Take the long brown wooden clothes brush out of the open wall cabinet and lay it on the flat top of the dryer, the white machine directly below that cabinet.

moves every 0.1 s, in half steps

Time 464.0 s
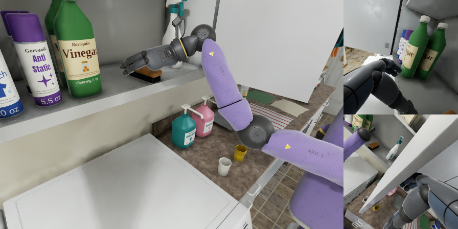C532 R624503401500600499432500573083t517489604i526592607m507592607e689513406 L475546393435558550561500579082t517511604i526408607m507408607e558574351

L501492504
hold
L504496499500500500500
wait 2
L514498512
L525498526
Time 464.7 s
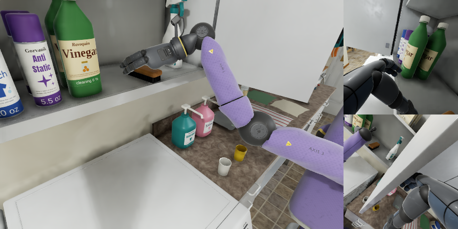C532 R624503400500600499432500573083t517489604i526592607m507592607e689513406 L476546395435558549560500580082t517511604i526408607m507408607e559572353

L535498541
L541498551
L539498551500498500500
L536498546
L531498534
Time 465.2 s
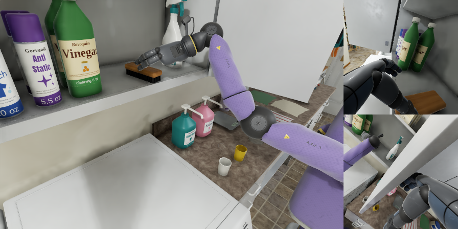C532 R625503401500600499432500573083t517489604i526592607m507592607e689513406 L485546407435558548560500580082t517511604i526408607m507408607e563572361

L525498526
L515498514
hold
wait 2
L504496499
hold
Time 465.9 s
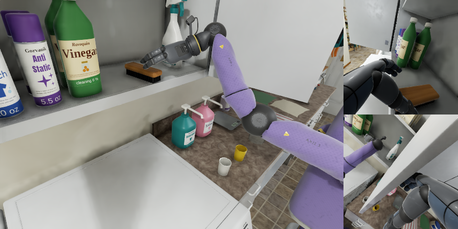C532 R624503401500600499432500573083t517489604i526592607m507592607e689513406 L487547411435559548560500580082t517511604i526408607m507408607e564572363

L506494499
L508492500
hold
L506496499
hold
hold
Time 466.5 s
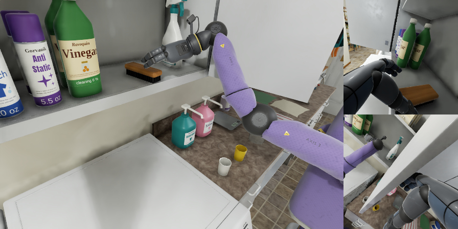C532 R624503401500600499432500573083t517489604i526592607m507592607e689513406 L488546411435558548560500580082t517511604i526408607m507408607e565571363

L503510503
L502522509
L499530512e498514500
L499532512t500496501i500505500m500505500
L498532508
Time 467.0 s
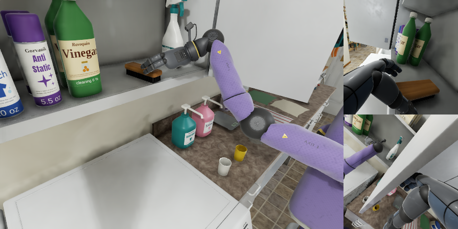C532 R624503401500600499432500573083t517489604i526592607m507592607e689514405 L487553413435559548560500580082t517510604i526409607m507409607e564575363

L498524508500500500500t500491501i500510500m500510500
L499520506t500486501i500512500m500512500
L499514504t500487500i500512500m500512500
L502506500t500489500i500512500m500512500
Lt500498500i500502500m500501500
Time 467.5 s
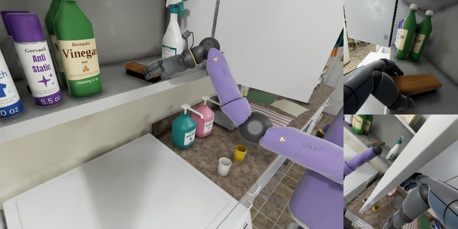C532 R624503401500600499432500573083t517489604i526592607m507592607e689513405 L486558414435559548559500580052t517494606i526425607m507425607e564579363

Lt501483498i500513498m500508499
Lt502469494i500522495m500512498
Lt503461488i500529491m500516497
hold
Lt503461487i500529490m500517496
hold
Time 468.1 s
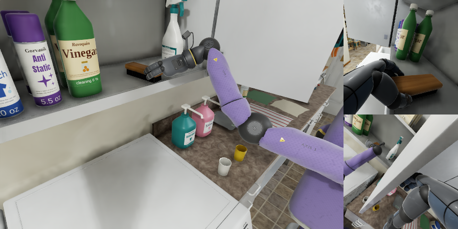C532 R624503401500600499432500573083t517489604i526592607m507592607e689513405 L486558414435559548559500580043t517488606i526429606m507429606e564579363

hold
hold
L511482496
L521468491
L538460478
L555462468
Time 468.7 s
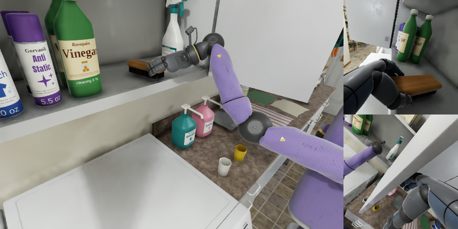C532 R624503401500600499432500573083t517489604i526592607m507592607e689513405 L489553412435559548560500580043t516488606i526429606m507429606e563578362

L572478456
L582492450
L566498458e486526474
L545492474500500502500e500524498
L534492479e526540545
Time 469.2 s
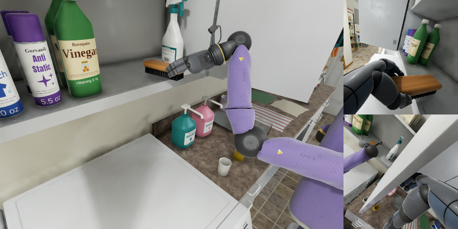C532 R624503400500600499432500573083t517489604i526592607m507592607e689513406 L505550401434558548560500580043t516488606i526429606m507429606e560586357

L532500479t505462487e536546558
L528502476499500498500e529534542
L529498474e525524533
L539496458e533528541
L554494431e544532548
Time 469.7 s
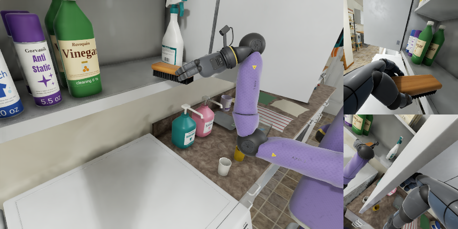C532 R624503400500600499432500573083t517489604i526592607m507592607e689513405 L513551393435559548560500580043t517488606i526429606m507429606e569596369

L556502411e542532541
L548508402e532526528
L533534415e519542507
L517568436e515570487
L508594459500500500500e522594476
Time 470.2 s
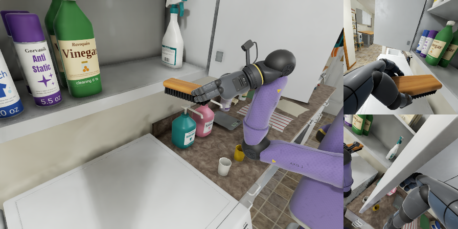C532 R625503401500600499432500573083t517489604i526592607m507592607e689513406 L523559371435559548560500580043t517488606i526429606m507429606e576608373

L501602478e533602473
L498604491e544602469
L498606500e555598468
L498606501e562594463
L496606501e559588450
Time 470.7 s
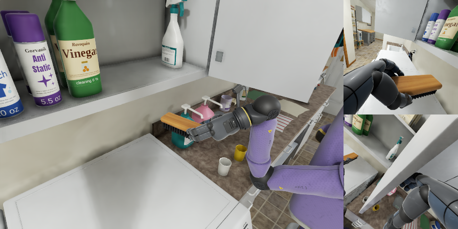C532 R625503401500600499432500573083t517489604i526592607m507592607e689513406 L522589368435559548560500580043t517488606i526429606m507429606e589635365

L496606501e556580437
L494608501e545574416
L494606501e533566395
L496606501e526552385
L498606500e521538386
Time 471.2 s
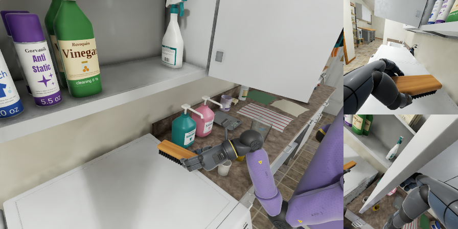C532 R624503401500600499432500573083t517489604i526592607m507592607e689513406 L519619368435559548560500580043t517488606i526429606m507429606e600653340

L498608500500498500500e521526394
L498602500e522516415
L500594500e530512443
L502582500e524508459
L504570501e520506468
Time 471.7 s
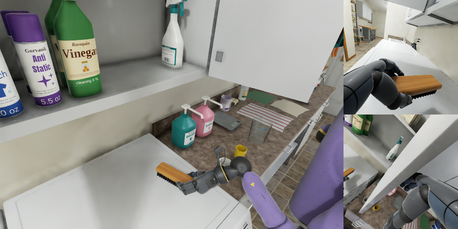C532 R624503401500600499432500573083t517489604i526592607m507592607e689513406 L518646368435559548559500581043t517488606i526429606m507429606e607658319

L502554500e517504481
L502540500e514504491
L502522499
L504506499
hold
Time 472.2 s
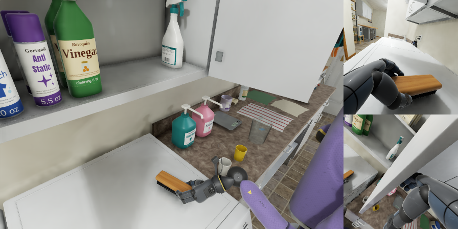C532 R624503401500600499432500573083t517489604i526592607m507592607e689513406 L518656368435559548559500581043t517488606i526429606m507429606e610659316

hold
hold
hold
L502496500
hold
L502496500
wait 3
L502498499
L502502499
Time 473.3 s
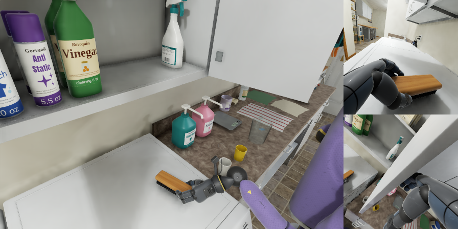C532 R624503401500600499432500573083t517489604i526592607m507592607e689513406 L518657368435559548559500581043t517488606i526429606m507429606e610659316

L504506501
L504506501
L504506501
L502508499
L502508499
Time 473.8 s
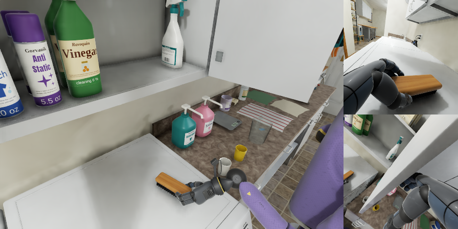C532 R624503401500600499432500573083t517489604i526592607m507592607e689513406 L518660368435559548559500581043t517488606i526429606m507429606e611659316

L502506499
L504506501
L504506501
L504506501
L502506499
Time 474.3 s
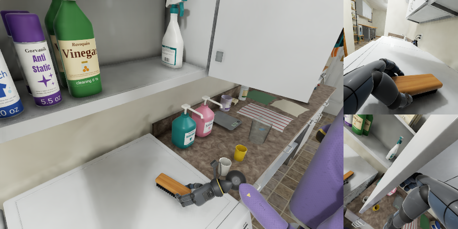C532 R625503401500600499432500573083t517489604i526592607m507592607e689513406 L518661369435559548559500581043t518488606i526429606m507429606e611659316

L502496500500500500500
hold
L502496500
hold
hold
L504496499
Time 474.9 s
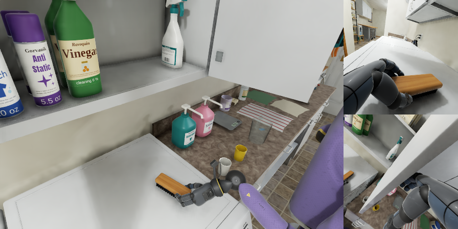C532 R624503401500600499432500573083t517489604i526592607m507592607e689513406 L518661369435559548559500581043t517488606i526429606m507429606e611659316

Lt503470492i500522494m500513498
Lt501489499i500508499m500504500
Lt500501500i500499500m500499500
Lt500503500i500497500m500497500
Lt500504500i500495500m500495500
Lt500513499i500488500m500488500
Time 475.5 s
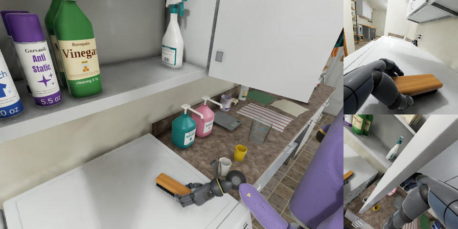C532 R624503401500600499432500573083t517489604i526592607m507592607e689513406 L518661369435559548559500581052t517493606i526425607m507425607e612659316

Lt500510499i500491500m500492500
Lt500505500i500498500m500498500
L502494499t500506500i500496500m500496500
L504482499t500511499i500490500m500490500
L504466499
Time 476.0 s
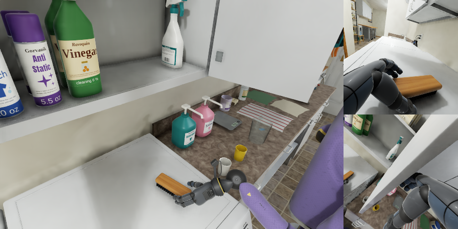C532 R624503401500600499432500573083t517489604i526592607m507592607e689513406 L518659368435559548559500581080t517508605i526412607m507412607e611659316

L508450500
L513438497
L524428493e485496503
L535424490
L547426484
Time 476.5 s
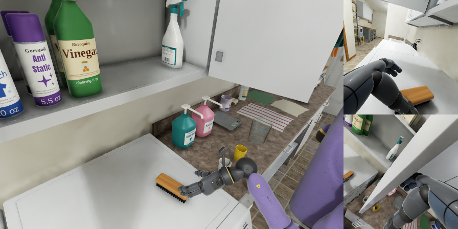C532 R624503401500600499432500573083t517489604i526592607m507592607e689513406 L524642367435559548559500581082t517511604i526408607m507408607e608659318

L556434482
L555446484
L548456487e500500500
L538466488
L529474490
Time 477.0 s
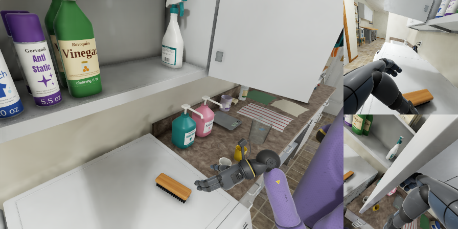C532 R625503401500600499432500573083t517489604i526592607m507592607e689513406 L536630362435559548559500581082t517511604i526408607m507408607e610659318

L518484494
hold
hold
hold
hold
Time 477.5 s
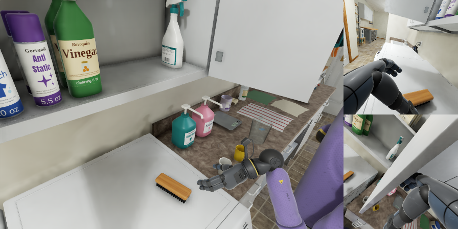C532 R624503401500600499432500573083t517489604i526592607m507592607e689513406 L537629362435559548559500581082t517511604i526408607m507408607e610659319

hold
hold
hold
hold
hold
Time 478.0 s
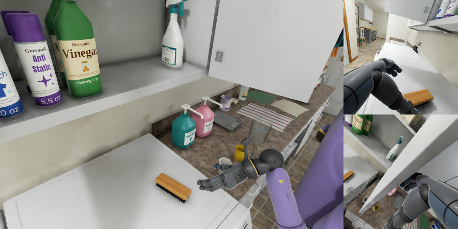C532 R624503401500600499432500573083t517489604i526592607m507592607e689513406 L537629362435559548559500581082t517511604i526408607m507408607e610659319

done
